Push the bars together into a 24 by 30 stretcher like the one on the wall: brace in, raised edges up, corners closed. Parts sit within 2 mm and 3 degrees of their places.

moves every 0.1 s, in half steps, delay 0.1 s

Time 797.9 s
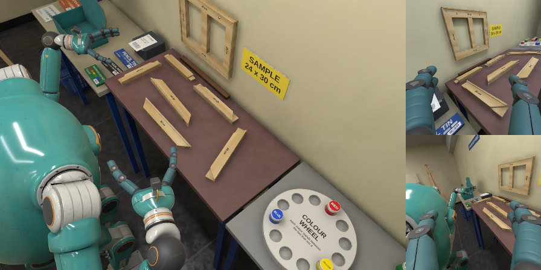C554 R464649340469507595594513530126t500425646i512574647m488574647e443696244 L408682489600507496494521402126t500575645i512426647m488426647e337730441

hold
B500499500
B501495500
B502491500
B503486501
B504481501
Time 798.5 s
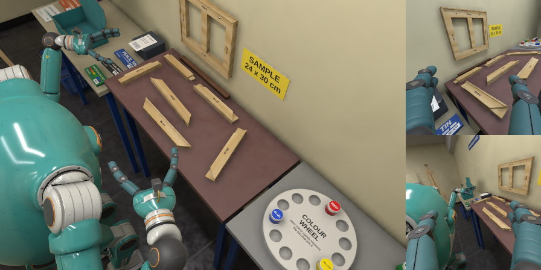C554 R466649338469507595594513530126t500425646i512574647m488574647e446696242 L410682487600507496494521402126t500575645i512426647m488426647e339730438

B504477501
B505474501
B506471501
B506468501
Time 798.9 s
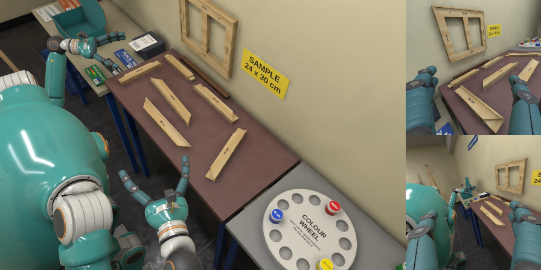C554 R475649330469507595594513530126t500425646i512574647m488574647e455696234 L419682479600507496495521402126t500575645i512426647m488426647e348730431

B507466501
B507465501
B507464501
B507463501
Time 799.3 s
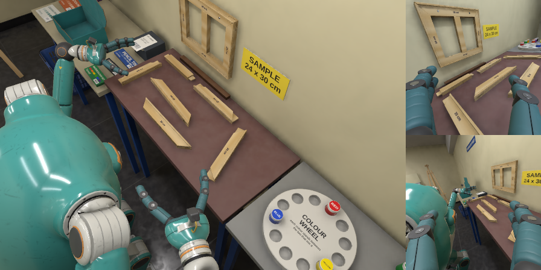C554 R487649320468507595594514531126t500425646i512574647m488574647e467696224 L431682469600507496495521402126t500575645i512426647m488426647e359730420

B508464501
B507465501
B507466501
B506467501
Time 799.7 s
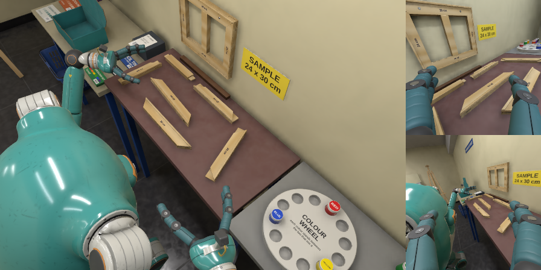C554 R498650311468507594594514531126t500425646i512574647m488574647e480696214 L441682459600507497495521402126t500575645i512426647m488426647e371730410

B506470501
B505474501
B505477501
B504481501
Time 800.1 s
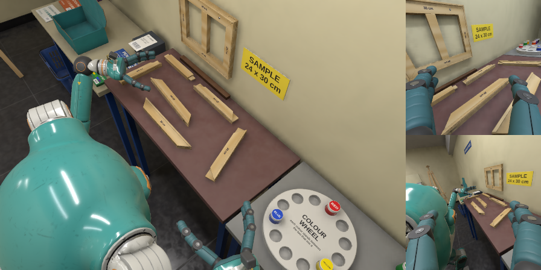C554 R508650303468507594594514531126t500425646i512574647m488574647e489696206 L451682451600507497496521402126t500575645i512426647m488426647e381730402

B503485501
B502489500
B501494500
hold
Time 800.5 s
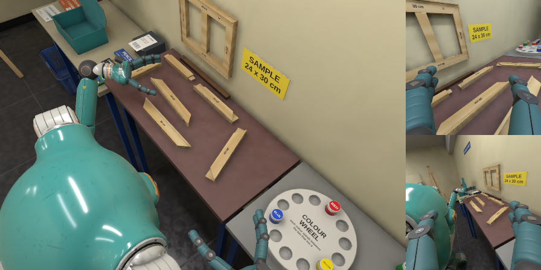C554 R513650298467507594594514531126t500425646i512574647m488574647e493696203 L456682447600507497496521402126t500575645i512426647m488426647e384730398

hold
hold
hold
hold
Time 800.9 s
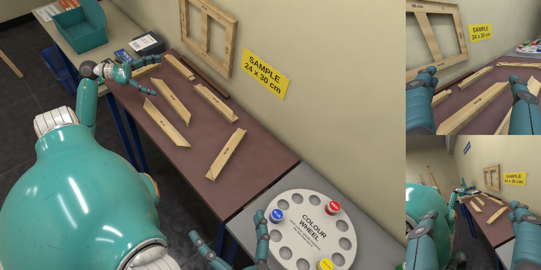C554 R513649299467507594594513531126t500425646i512574647m488574647e493696203 L455682447600507497496521402126t500575645i512426647m488426647e384730398

L510496504492504502500t500493500i500507500m500507500
L524492507482510503500t500488500i500512500m500512500
L542484512468518506500t500489500i500511500m500511500
L555478513455526512500t500491500i500511500m500511500
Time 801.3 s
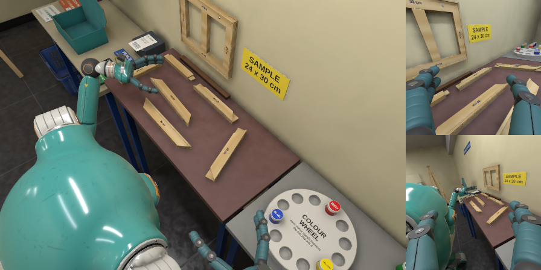C554 R513649299467507594594513531126t500425646i512574647m488574647e493696203 L459680448599508491490511401113t500566646i512436647m488436647e386727405

L564476511444528522500t500493500i500511500m500511500
L568478504440528533500t500494500i500511500m500511500
L565484493441522543500t500494500i500511500m500511500e534436582
L559490484444516550500t500494500i500511500m500511500e534436570
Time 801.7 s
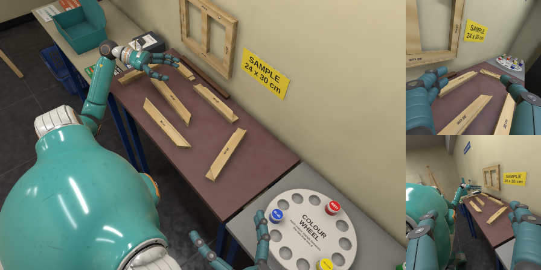C554 R513649299467507594594513531126t500425646i512574647m488574647e493696203 L473676449592518465472466410091t500557646i512448647m488448647e393714425

L554500477448508558500t500493500i500511500m500511500e527438559
L550512472456498564500t500492500i500511500m500511500e523440551
L547520470462488566500t500491500i500505500m500505500e522446541
L544524471467480566500t500491500i500504500m500504500e523448535
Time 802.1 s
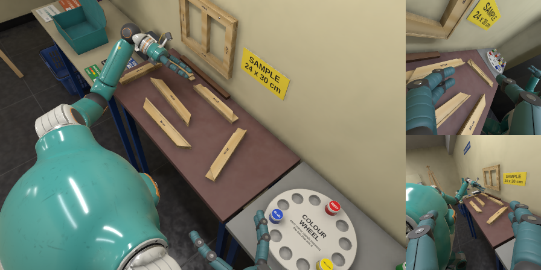C554 R513649299467507594594514531126t500425646i512574647m488574647e493696203 L486679442575544450500425434068t500547646i512462647m488462647e399701436

L544516471474470566500t500491500e528442536
L543504475479462565500t500500499i500504499m500504499e537438535
L541496478481454561500t500489498i500512498m500512498
L540498485484446556500t500497500i500502500m500502500
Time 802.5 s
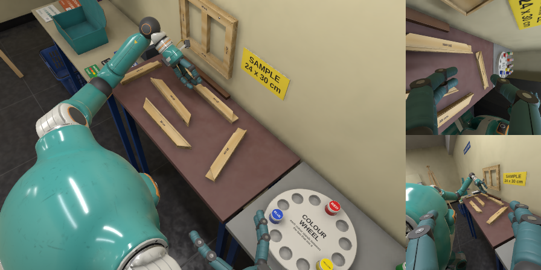C554 R513649299467507594594514531126t500425646i512574647m488574647e493696203 L494681437560567456547426451059t500541646i512465646m488465646e407688444

L540512492490440550500t500486498i500507499m500507499
L539526498493436545500t500501501i500495501m500495501e539454512
L537538504495432539500e531460510
L535548512498428534500i500494501m500494501
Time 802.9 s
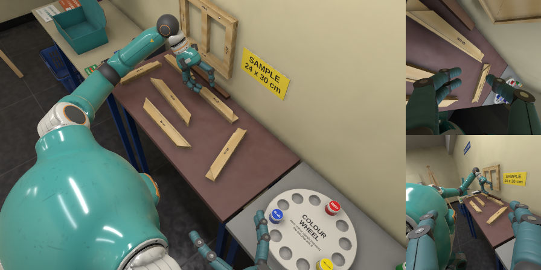C554 R513649299467507594594514531126t500425646i512574647m488574647e493696203 L502686436546585475586450487047t500533645i512469646m488469646e415677447

L530552516501426529500i500497500m500497500
L526548518503426523500
L520544521504430516500e525486497
L514538523504440512500e519486500
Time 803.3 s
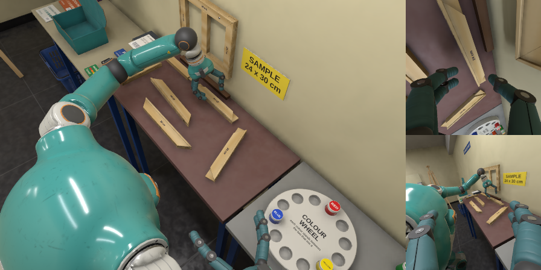C554 R513649299467507594594514531126t500425646i512574647m488574647e493696203 L508697440533594499588469536054t500536646i512465647m488465647e423675446

L507526519503456507500e515496498
L504518509502474504500
L502504504502488501500
L502504501500496500500
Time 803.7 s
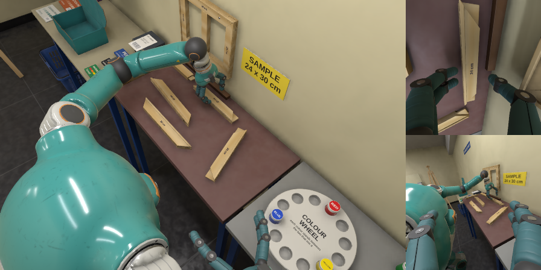C554 R513649299467507594594513531126t500425646i512574647m488574647e493696203 L509703444527596510576473559055t500536646i512464647m488464647e426675446

hold
hold
L500500500500500500500
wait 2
L503518499499498502500t500494500i500505500m500505500
L507538500494498506500
